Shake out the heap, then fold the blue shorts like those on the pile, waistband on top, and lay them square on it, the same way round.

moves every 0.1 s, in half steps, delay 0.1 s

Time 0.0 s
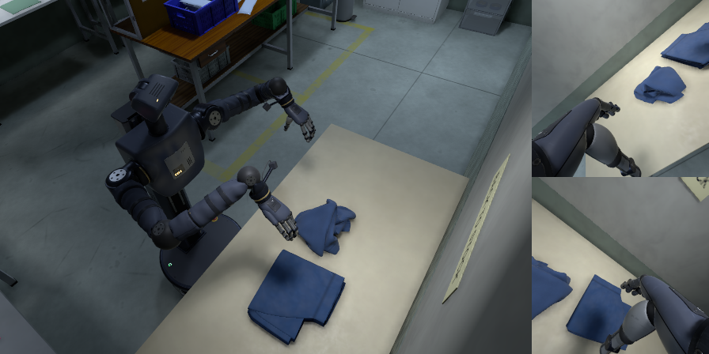C550 R497758409500600500580500440096t515488623i521606624m504606625r487607622l472604602e409735389 L517763524500600500420500560096t515512623i521394624m504394625r487393622l472396602e478764598

hold
B500500502
B500500508
B500500516
B500500525
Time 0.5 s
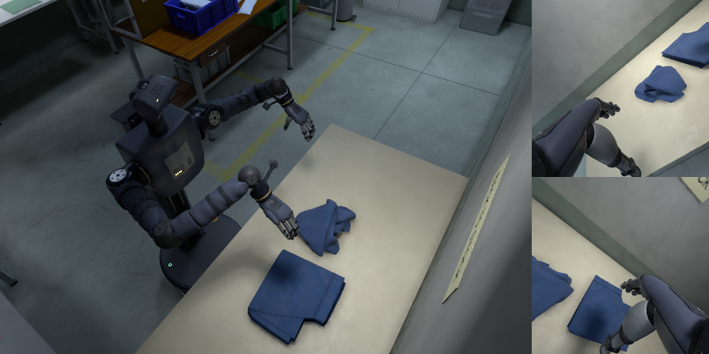C550 R499758411500600500581500441096t515488623i521606624m504606625r487607622l472604602e410735389 L517763526500600500419500559096t515512623i521394624m504394625r487393622l472396602e477764599

L500500504 B500500532
R502500504 B500500539
B500500546
B500500552
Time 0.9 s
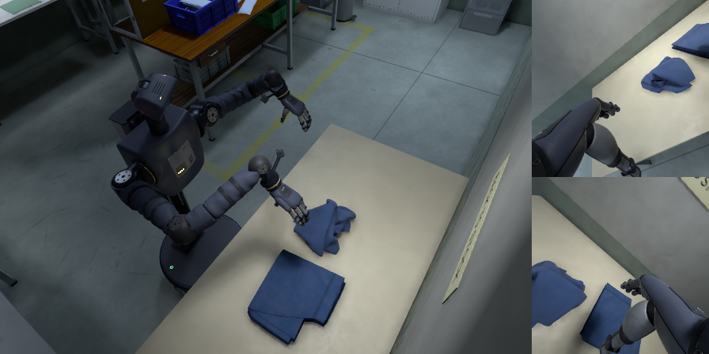C550 R508758425500600500587500450096t515488623i521606624m504606625r487607622l472604602e421735393 L514763541500600500413500550096t515512623i521394624m504394625r487393622l472396602e467764608

B500500558
R500498502 L500500502 B500500563
B500500568
L498500502 B500500572
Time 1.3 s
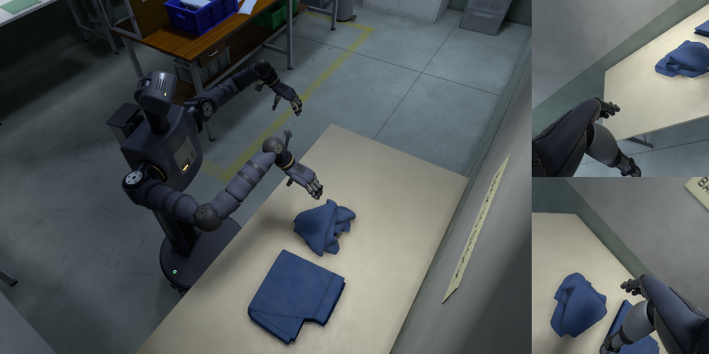C550 R521758451500600500594500467096t515488623i521606624m504606625r487607622l472604602e440735403 L505763566500600500406500533096t515512623i521394624m504394625r487393622l472396602e448765623

B500500576
B500500578
B500500580
B500500581
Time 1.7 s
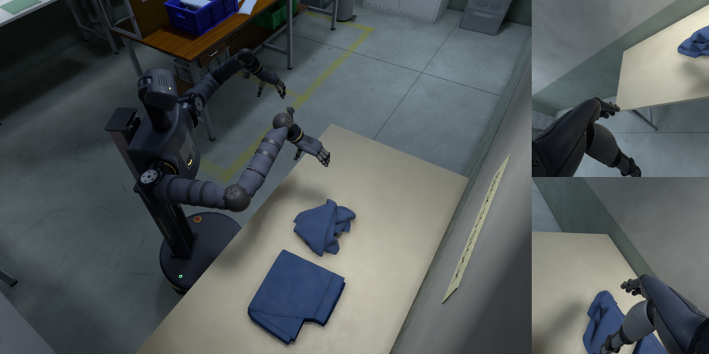C550 R529758483500600500599500487096t515488623i521606624m504606625r487607622l472604602e461735421 L490763592500600500401500513096t515512623i521394624m504394625r487393622l472396602e419765637

B500500582
B500500582
B500500580
B500500578
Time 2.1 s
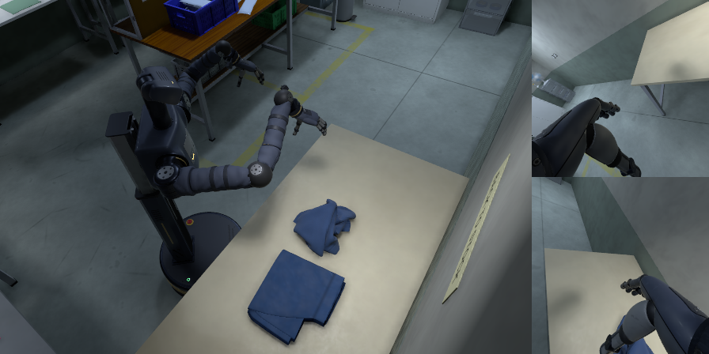C550 R529758522500600500599500512096t515488623i521606624m504606625r487607622l472604602e480735446 L464763618500600500401500488096t515512623i521394624m504394625r487393622l472396602e385765644

B500500575
B500500572
B500500568
B500500563
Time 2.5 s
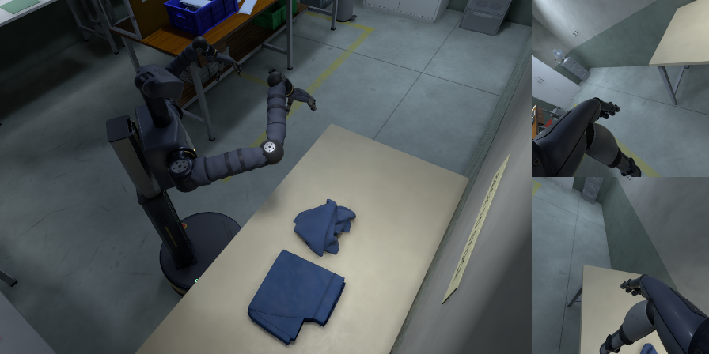C550 R520758562500600500593500537096t515488623i521606624m504606625r487607622l472604602e490735472 L432763638500600500407500463096t515512623i521394624m504394625r487393622l472396602e352765642

B500500557
B500500551
L502498498 B500500544
B500500537
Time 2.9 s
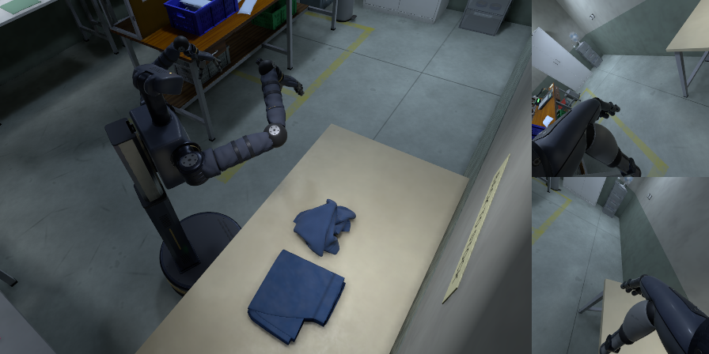C550 R508758586500600500585500553096t515488623i521606624m504606625r487607622l472604602e495735493 L409763646500600500415500447096t515512623i521394624m504394625r487393622l472396602e328765636

R502500498 B500500530
R502500496 B500500523
L502500498 B500500515
B500500507
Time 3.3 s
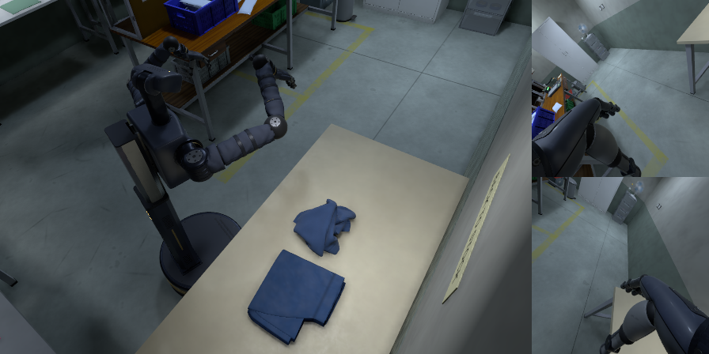C550 R501758597500600500580500560096t515488623i521606624m504606625r487607622l472604602e495735505 L397763648500600500420500440096t515512623i521394624m504394625r487393622l472396602e315765631

R502500498 B503500502
B511500500
B522500499
B532500499
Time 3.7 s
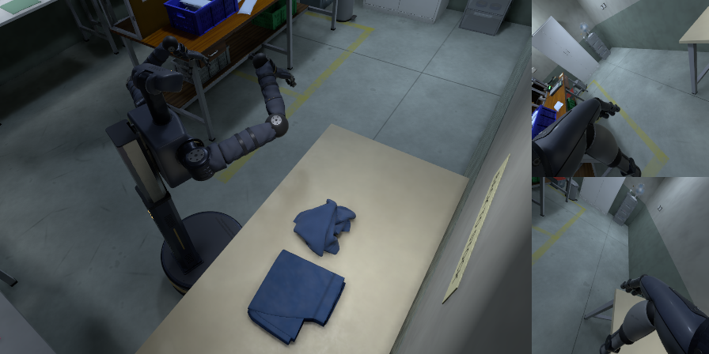C550 R501758598500600500580500560096t515488623i521606624m504606625r487607622l472604602e497735508 L397762649500600500420500440096t515512623i521394624m504394625r487393622l472396602e315764632

B541500499
B549500500
B556500500
B561500500
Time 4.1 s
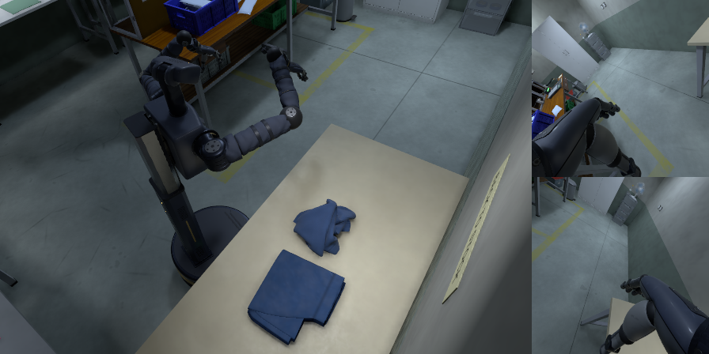C550 R518758611500600500580500560096t515488623i521606624m504606625r487607622l472604602e511735518 L414763662500600500420500440096t515512623i521394624m504394625r487393622l472396602e329764642

B564500500
B566500500
L502500500 B566500500
B565500500
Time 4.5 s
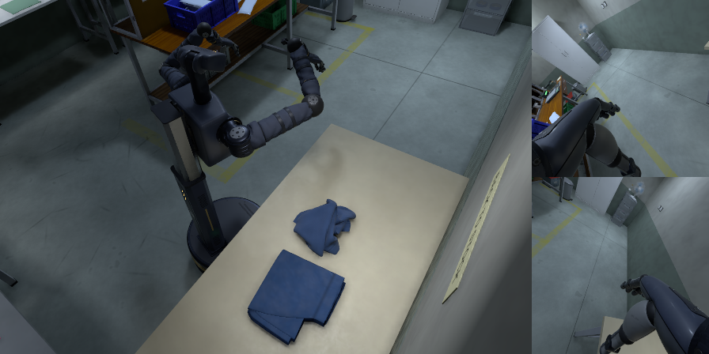C550 R541758628500600500580500560096t515488623i521606624m504606625r487607622l472604602e533735535 L437763679500600500420500440096t515512623i521394624m504394625r487393622l472396602e352764659

B562500500
B557500500
B551500500
L496498498 B543500500
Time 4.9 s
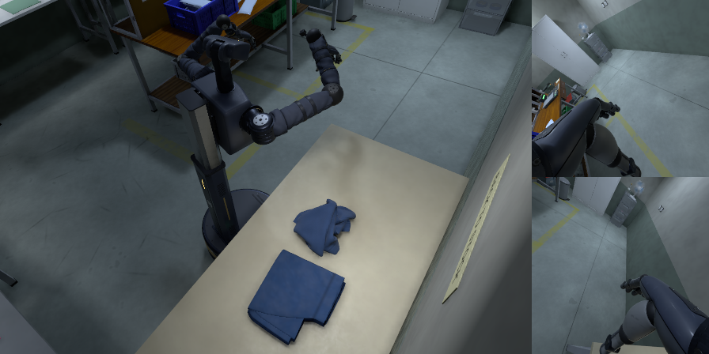C550 R563759644500600500580500560096t515488623i521606624m504606625r487607622l472604602e555735551 L459763695500600500420500440096t515512623i521394624m504394625r487393622l472396602e374764676

B534500500
B525500499
B515500499
hold
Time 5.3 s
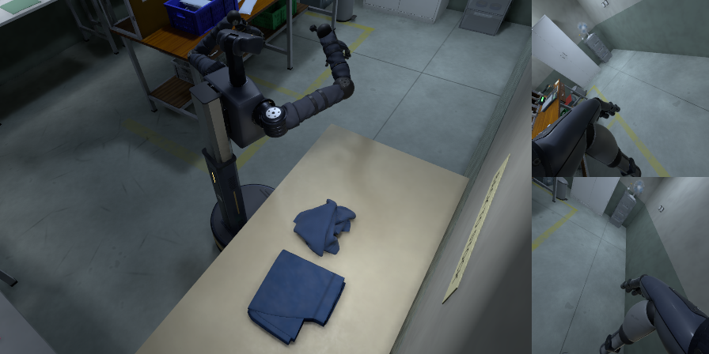C550 R573759652500600500580500560096t515488623i521606624m504606625r487607622l472604602e568735561 L469763703500600500420500440096t515512623i521394624m504394625r487393622l472396602e386764685

B500500495
B499500488
B500500479
R506502499 B500500471
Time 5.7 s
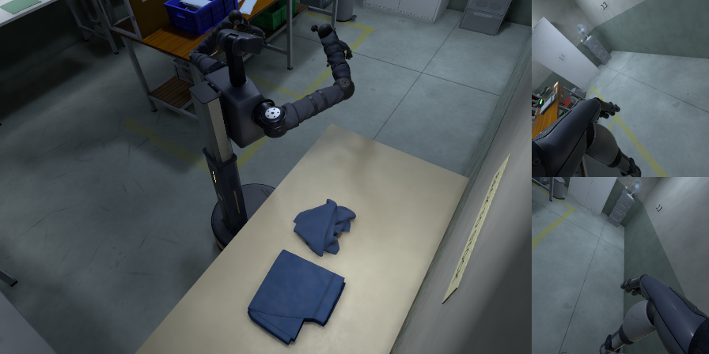C550 R575758650500600500581500559096t515488623i521606624m504606625r487607622l472604602e569735560 L472763703500600500419500441096t515512623i521394624m504394625r487393622l472396602e390764687

L506500500 B500500464
B500500457
R498498496 L500498496 B500500450
B500500444
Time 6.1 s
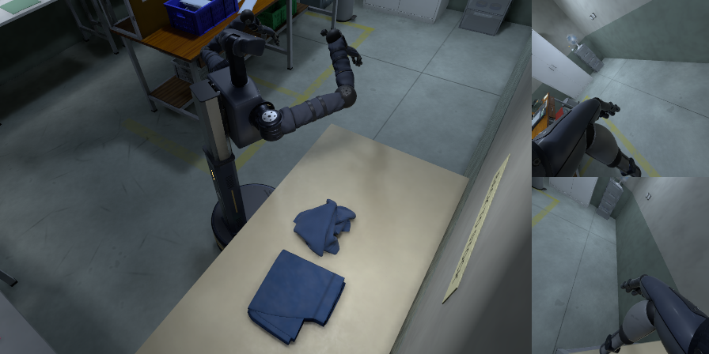C550 R586758633500600500588500548096t515488623i521606624m504606625r487607622l472604602e568735546 L490763699500600500412500452096t515512623i521394624m504394625r487393622l472396602e403764693

B500500439
B500500434
R500500498 B500500430
B500500426
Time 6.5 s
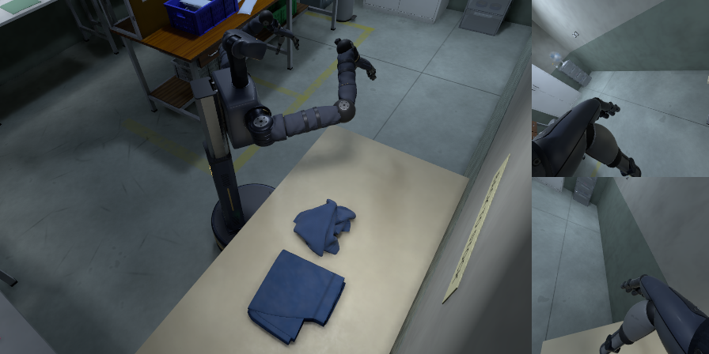C550 R598758605500600500595500530096t515488623i521606624m504606625r487607622l472604602e564735524 L517763688500600500405500470096t515512623i521394624m504394625r487393622l472396602e429763699

B500500423
R500500498 B500500421
B500500419
B500500418
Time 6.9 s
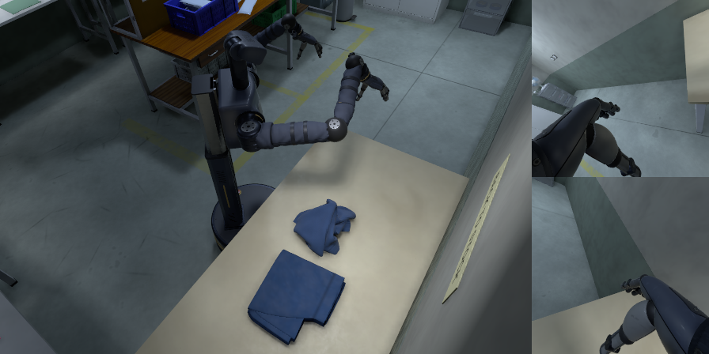C550 R604758568500600500600500507096t515488623i521606624m504606625r487607622l472604602e552735498 L545763668500600500400500493096t515512623i521394624m504394625r487393622l472396602e461763699

L500498498 B500500418
B500500419
B500500420
B500500423
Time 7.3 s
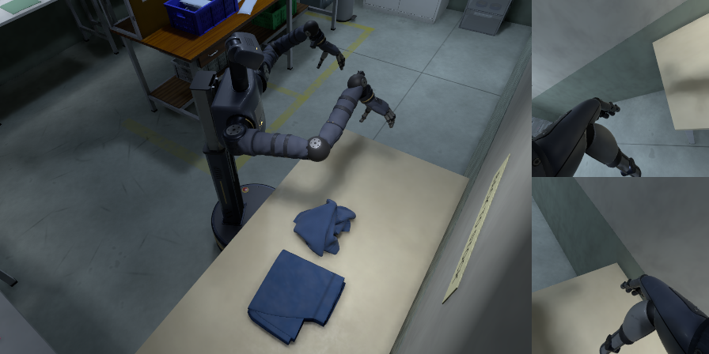C550 R601758528500600500598500482096t515488623i521606624m504606625r487607622l472604602e533735474 L569763640500600500402500518096t515512623i521394624m504394625r487393622l472396602e496763691

B500500426
B500500430
B500500434
L498500502 B500500439
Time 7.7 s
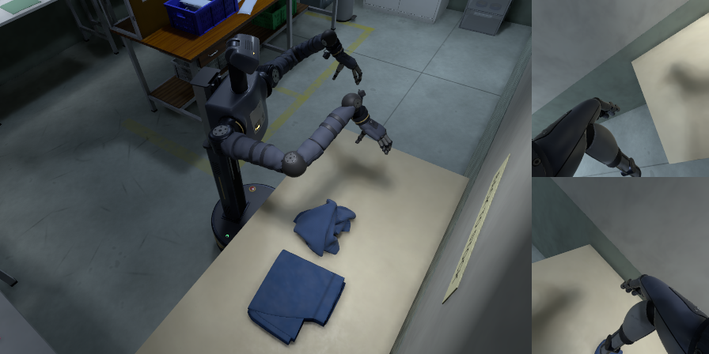C550 R591758499500600500593500463096t515488623i521606624m504606625r487607622l472604602e510735456 L582763614500600500407500538096t515512623i521394624m504394625r487393622l472396602e524763677

B500500445
R500498502 B500500451
B500500458
R500500502 L500500502 B500500465
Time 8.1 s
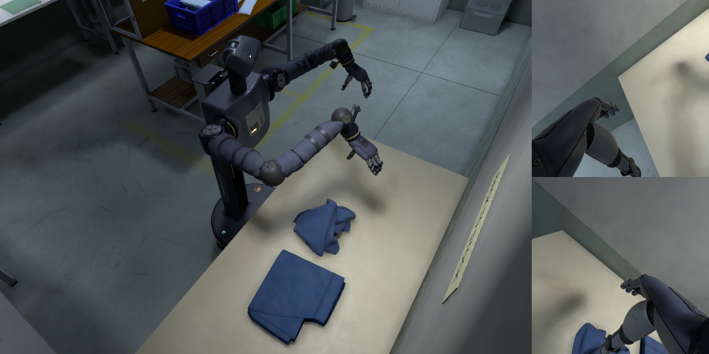C550 R577758473500600500584500446096t515488623i521606624m504606625r487607622l472604602e492735447 L589763588500600500416500554096t515512623i521394624m504394625r487393622l472396602e543763662

R500500502 B500500472
L500500502 B500500479
R502500502 B500500487
R502500504 L500500504
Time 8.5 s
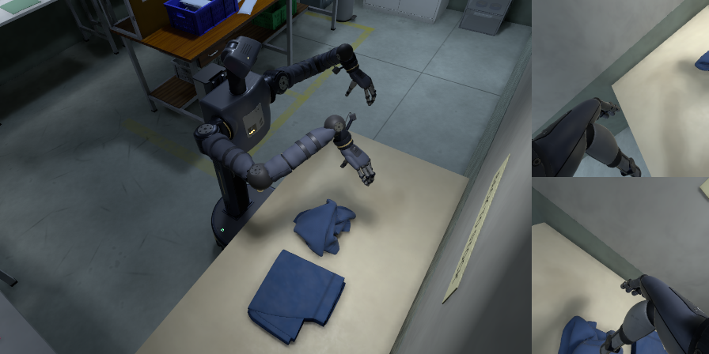C550 R570758463500600500580500440096t515488623i521606624m504606625r487607622l472604602e481735444 L591763577500600500420500561096t515512623i521394624m504394625r487393622l472396602e552764652

hold
hold
hold
hold
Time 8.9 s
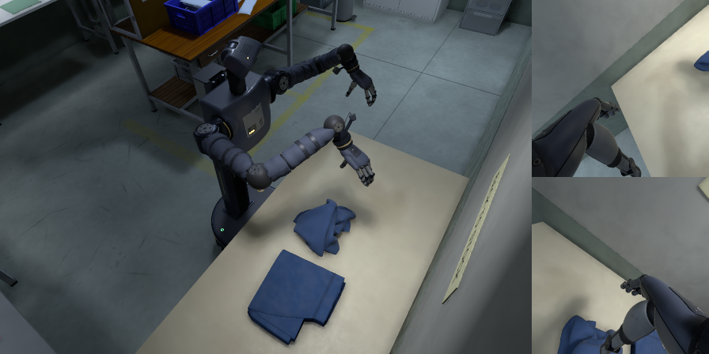C550 R569758463500600500579500439096t515488623i521606624m504606625r487607622l472604602e480735444 L591763577500600500421500561096t515512623i521394624m504394625r487393622l472396602e553764651

R480514502t500503501i500497501m500496500r500497500l500498501
R461530507t500506502m500498500r500494500l500496502
R445542505t500503501m500497500r500497500l500498501
R435548507500498500500t500505500i500494500m500495500r500495500l500496502
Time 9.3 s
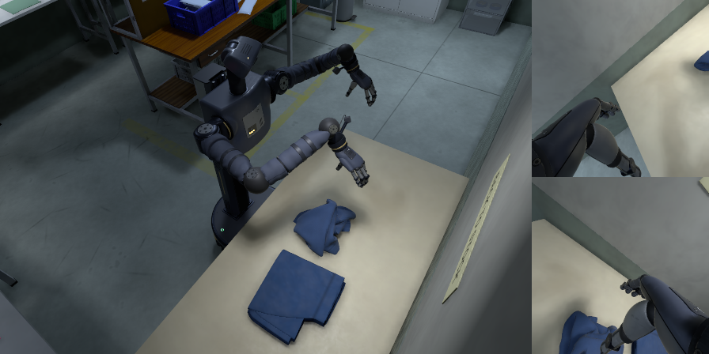C550 R564763464500600500579500439096t515492624i521603625m504604625r488602622l472601604e478737441 L591763577500600500421500561096t515512623i521394624m504394625r487393622l472396602e553764651

R425556510t500504500r500495500l500495503
R421562511t500504500i500495500m500492500
R419564511t500505500i500495500m500495500r500495500l501495502
R417568513t500505500i500494500m500495500r500495500l501497501
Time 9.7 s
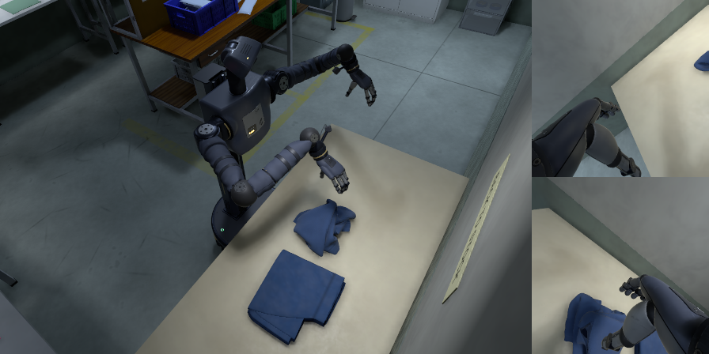C550 R547775466501600500580499440085t515497624i521597625m504596625r488597622l472596606e466744433 L591763577500600500421500561096t515512623i521394624m504394625r487393622l472396602e553764651

R419570511502498502500t500504500m500495500r500495500
R425568510t500508500i500495500m500491500r500495500l500493502
R433566510t500504500i500495500m500495500r500495500
R443566509t500504500i500495500m500495500r500495500l500493501
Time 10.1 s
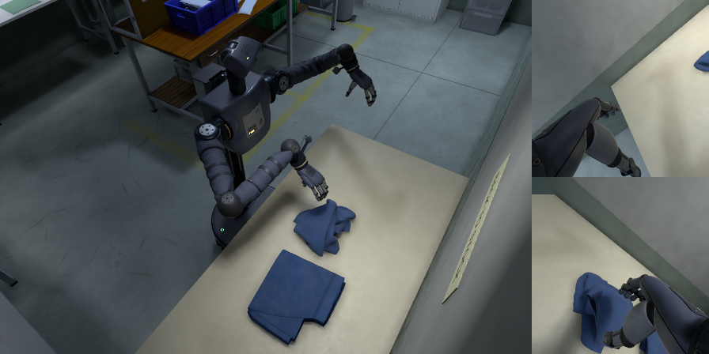C550 R530791469500600500580500440070t515504625i521589625m504588625r488591622l473590608e453753427 L591763577500600500421500561096t515512623i521394624m504394625r487393622l472396602e553764651

R457568506t500504500i500495500m500495500r500495500
R472570504i500495500m500495500r500495500l500498500
R480572502t500504500r500496500l500499500
R480570502t500504500i500497500m500497500r500496500l500498500
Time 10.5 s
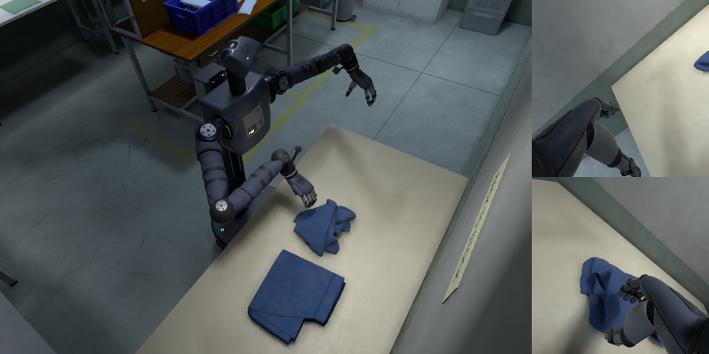C550 R522804470500600500580500440060t515508625i521584625m504583625r488585622l473585609e445760426 L591763577500600500421500561096t515512623i521394624m504394625r487393622l472396602e553764651

R482560502t500504500i500498500
R486548503t500505500i500496500
R494528501t500502500i500499500
Rt500505500i500497500m500498500
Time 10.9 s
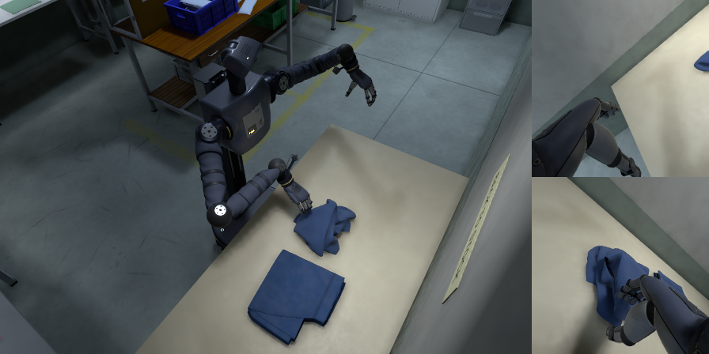C550 R518817470500600501580500440053t515513625i521580625m504581625r488581622l473583609e441767427 L591763577500600500421500561096t515512623i521394624m504394625r487393622l472396602e553764651

Rt500499500i500501500m500499500
Rt500499500m500501500
Rm500501500
R500504500
R502508500
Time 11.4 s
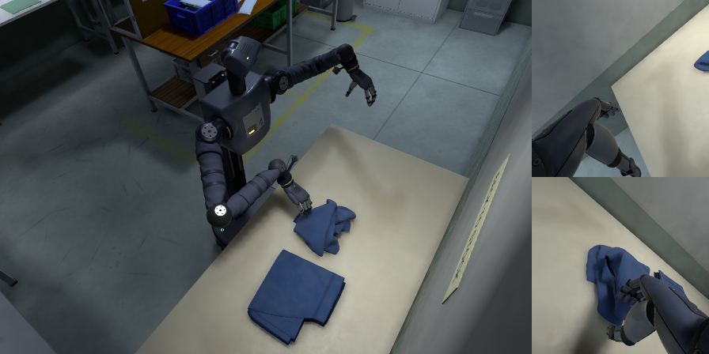C550 R518819470500600500580500440051t515514625i521580625m504580625r488581622l473583609e441767427 L591763577500600500421500561096t515512623i521394624m504394625r487393622l472396602e553764651

R502512500
R502512498498498500500
R502510498
R502510500500500500500
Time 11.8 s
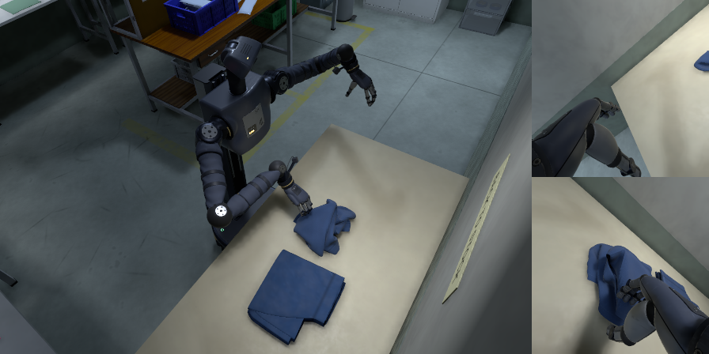C550 R518821470500600500581500441052t515514625i521580625m504580625r488581622l473583609e441768427 L591763577500600500421500561096t515512623i521394624m504394625r487393622l472396602e553764651

R502510500
R502510498
R502510498
R502512500
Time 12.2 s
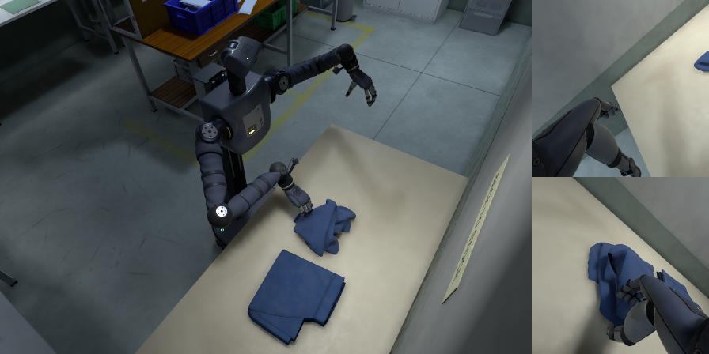C550 R519823470500600500581500441052t515514625i521580625m504580625r488581622l473583609e441769427 L591763577500600500421500561096t515512623i521394624m504394625r487393622l472396602e553764651

R502512500
R502510500
R502510500
R502512500
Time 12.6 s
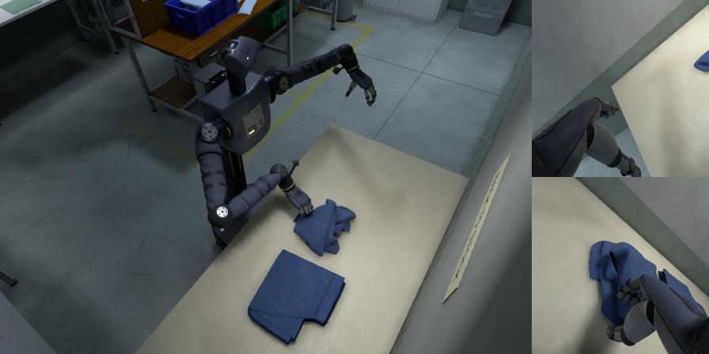C550 R519826470500600500581500441052t515514625i521580625m504580625r488581622l473583609e441771428 L591763577500600500421500561096t515512623i521394624m504394625r487393622l472396602e553764651

R500512498
R500510498
R500510500
R500512502
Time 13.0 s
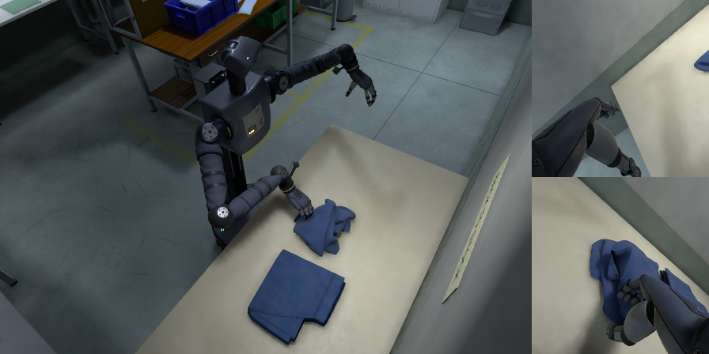C550 R520828470500600500581500441052t515514625i521580625m504580625r488581622l473583609e441772428 L591763577500600500421500561096t515512623i521394624m504394625r487393622l472396602e553764651

R498512500
R498510500
R500510500
R500512500
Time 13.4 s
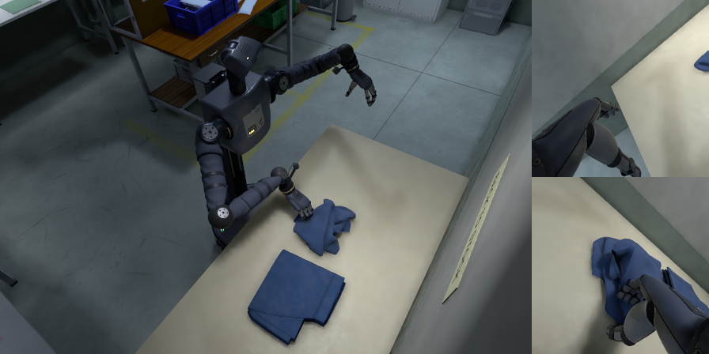C550 R520831470500600500580500441052t515514625i521580625m504580625r488581622l473583609e441773428 L591763577500600500421500561096t515512623i521394624m504394625r487393622l472396602e553764651

R500512500
R500512500
R500512500
R498514500500500500500
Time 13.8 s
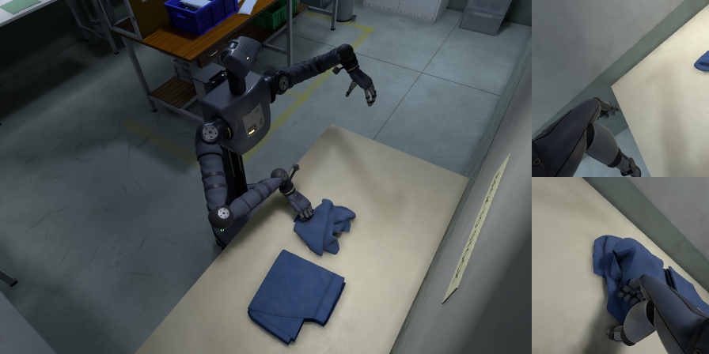C550 R520833470500600500581500441051t515514625i521580625m504580625r488581622l473583609e441774429 L591763577500600500421500561096t515512623i521394624m504394625r487393622l472396602e553764651

R498514500
R500498500
hold
R500502498i501501500
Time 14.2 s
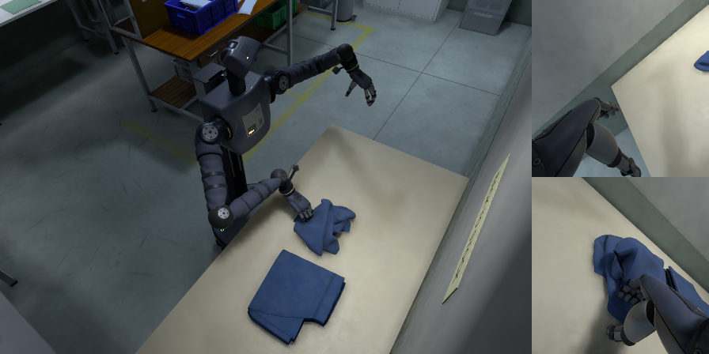C550 R520834470501600499581499441051t515514625i521580625m504580625r488581622l473583609e441774429 L591763577500600500421500561096t515512623i521394624m504394625r487393622l472396602e553764651

Ri500501500
Ri500501500
hold
Rm499501501
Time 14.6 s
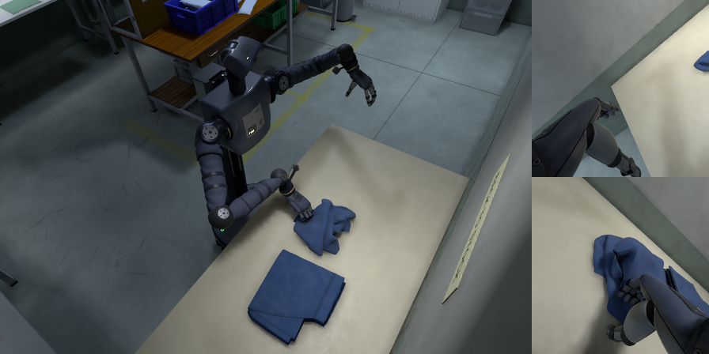C550 R520833470500600499581499441051t515514625i521580625m504580625r488581622l473583609e441774429 L591763577500600500421500561096t515512623i521394624m504394625r487393622l472396602e553764651

hold
Rr499500500
R498504500
R498506498m500501500
Rt500501500i500499500m501500500r500495500l500495500
Rt500507499i500497500m500498500r501493500l500493500
Rt500501500i500499500m500500501r501497500l500497500
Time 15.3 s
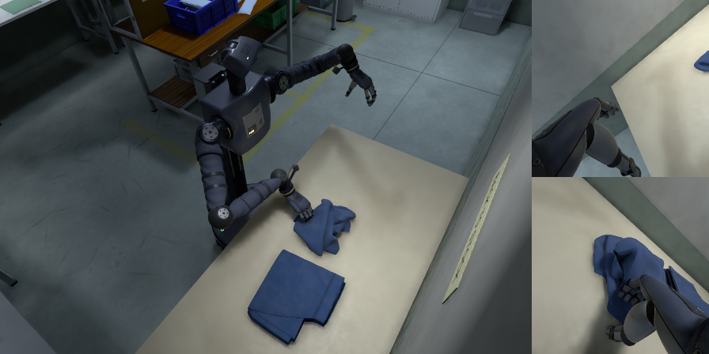C550 R520833470501600499581499441051t515514625i521580625m504580625r487580622l473582609e441774429 L591763577500600500421500561096t515512623i521394624m504394625r487393622l472396602e553764652

Rt500508499i500496500m500498500r500497500l500497500
Rt500502500i500496500m500495500r500499500l500499500
Rt500507500m500498500r500497500l500498500
Rt500498500i500499500r500499500l500501500
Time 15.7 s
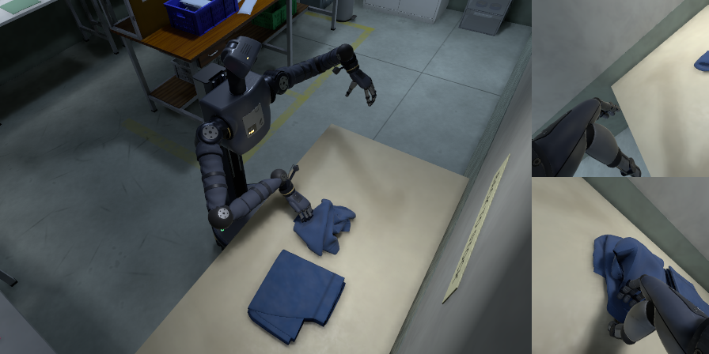C550 R520834470501600499581499441042t515520624i521577625m504578625r488575622l473577609e441774429 L591763577500600500421500561096t515512623i521394624m504394625r487393622l472396602e553764651

R498506500t500502500i500498500m500499500r500496500l500497500
Rt501509498i500493499m500496500r500496500l500496500
Rt500501500i500496500r500498500l500498500
Rm500496500
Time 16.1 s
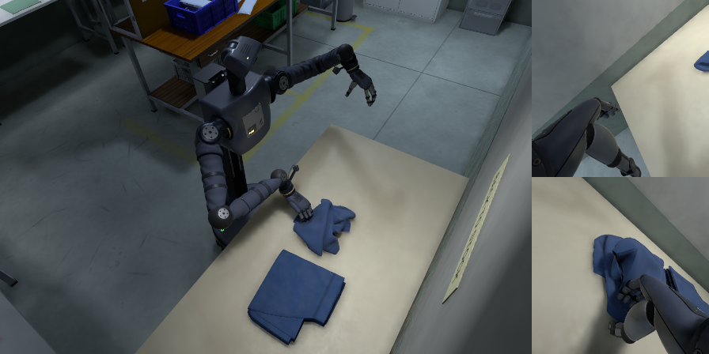C550 R520834470501600499581499441037t515524624i521574625m504576625r488572622l472574609e441774429 L591763577500600500421500561096t515512623i521394624m504394625r487393622l472396602e553764651

Rt500503500i500498500m500499500r500498500l500498500
Rt500498501i501500500m500500501r500501500l500501500
Rt500500501i500499500r500497500l500497500
R498506502t500508498i500494499m500497500r500497500l500497500
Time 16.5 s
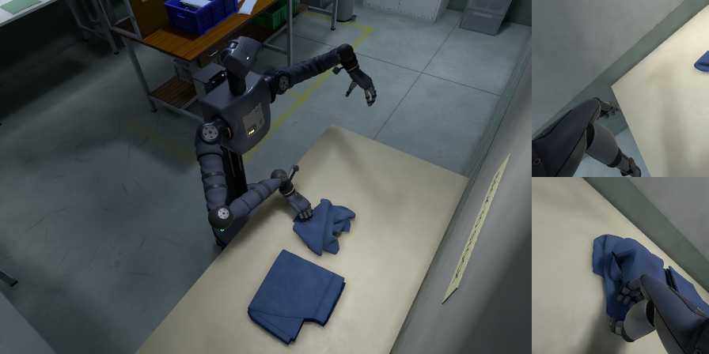C550 R520834470501600499581499441032t516525624i521572625m504574625r488571622l472573609e441774429 L591763577500600500421500561096t515512623i521394624m504394625r487393622l472396602e553764651

Rt501520494i499488498m500494499r500496500l500496500
Rt500499500i500500501m500500501r500501500l501500500
Rt499494502i500502501m500501501r500499500l500499500
Rt500499501i500499500m500500501r500498500l500498500
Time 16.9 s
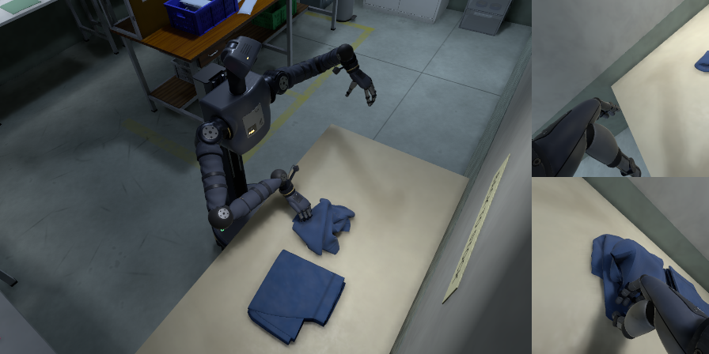C550 R520834470501600499580499441017t516536621i521566625m504570624r488568622l472570609e441775429 L591763577500600500421500561096t515512623i521394624m504394625r487393622l472396602e553764651

Rt501511498i500495499m500497500
Rt501516495i500492498m500496499r500498500l500498500
Rt501514495i500491497m500495499r500498500l500498500
Rt501514494i500489497m500494499r500497500l500497500
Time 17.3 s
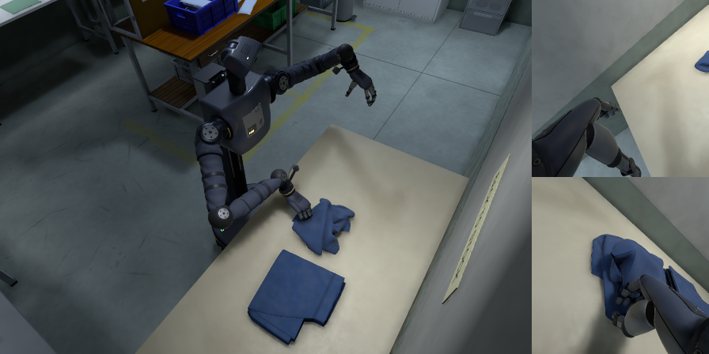C550 R520834470501600499580499441012t516539621i521564625m504569624r488566621l472568609e441775429 L591763577500600500421500561096t515512623i521394624m504394625r487393622l472396602e553764651

Rt501512495i500490497m500495499
Rt501511495i500491497m500495499l500498500
Rt502511496i499490497m500496500r500498500l500497500
Rt502510496m500496500
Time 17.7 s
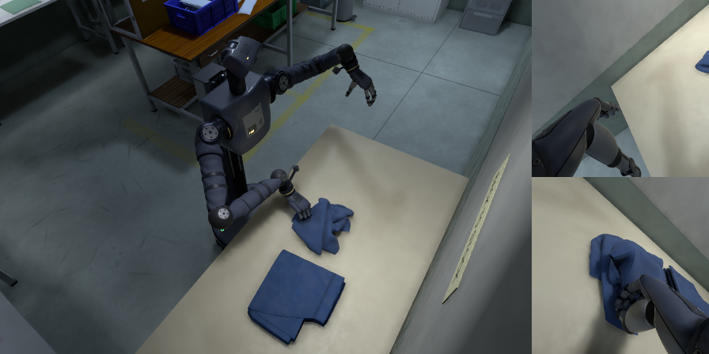C550 R520834470500600499580499441000t516550617i521558623m504563623r488562621l472565609e441775429 L591763577500600500421500561096t515512623i521394624m504394625r487393622l472396602e553764651

R500500500500500500500t499482507i500502502m500501503
Rt499485506i500504501m500504502r500498500l500498500
Rt501499502i500497499m500501501r500497500l500497500
Rt502519493i500491497m500497499
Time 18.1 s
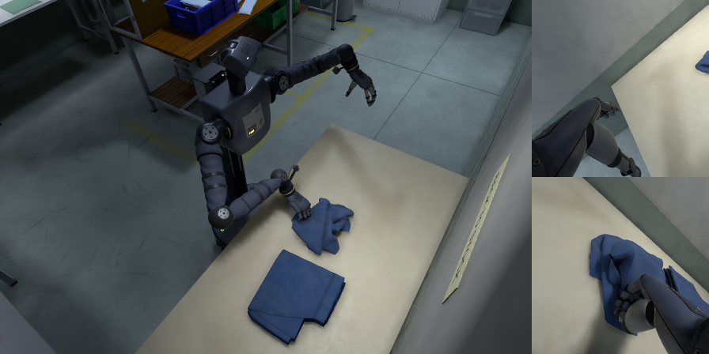C550 R520834470500600499580499441004t515541622i521559624m504561624r488561621l472562609e441775429 L591763577500600500421500561096t515512623i521394624m504394625r487393622l472396602e553764651

Rt503526488i500487495m500494498
Rt502517492r500498500
Rt500483505i500503502m500502503r500503500l500503500
Ri499503502m500503503
